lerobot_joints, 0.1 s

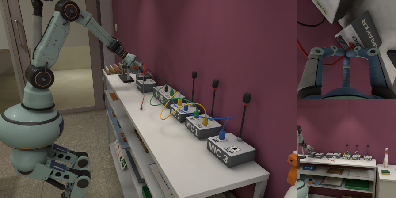R joints -24 13 109 -81 31 -16, 572 133 99, 72 -18 -67, -11 92 -37, 7, tips 0 -13 132, 7 4 130, -11 6 132. Torso joints 156. Base. Camera 175 -1228 424, 29 89 -35, 95 -31 0
{"j1.pos": -24.3, "j2.pos": 13.1, "j3.pos": 108.6, "j4.pos": -80.9, "j5.pos": 31.2, "j6.pos": -16.4, "grip.pos": 5, "thumb_x.pos": 0.0, "thumb_y.pos": -12.9, "thumb_z.pos": 132.3, "index_x.pos": 7.1, "index_y.pos": 4.3, "index_z.pos": 130.1, "middle_x.pos": -11.4, "middle_y.pos": 6.1, "middle_z.pos": 132.1, "t1.pos": 156.3, "forward.pos": 0.0, "left.pos": 0.0, "turn_left.pos": 0.0}

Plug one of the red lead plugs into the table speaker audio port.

{"j1.pos": -22.7, "j2.pos": 13.4, "j3.pos": 103.4, "j4.pos": -59.1, "j5.pos": 31.1, "j6.pos": -38.3, "grip.pos": 0, "thumb_x.pos": 0.0, "thumb_y.pos": -5.4, "thumb_z.pos": 127.8, "index_x.pos": 3.8, "index_y.pos": 2.2, "index_z.pos": 127.5, "middle_x.pos": -3.0, "middle_y.pos": -0.7, "middle_z.pos": 125.2, "t1.pos": 156.2, "forward.pos": 0.0, "left.pos": 0.1, "turn_left.pos": 0.0}
